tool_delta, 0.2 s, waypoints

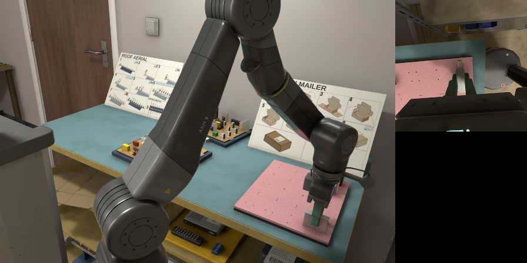R 319 519 648, 0 100 -1, -53 -1 -84, 15. Base. Camera 568, 1 41 91, 100 -3 0

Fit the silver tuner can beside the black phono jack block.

R496498477500500499494 B500500500
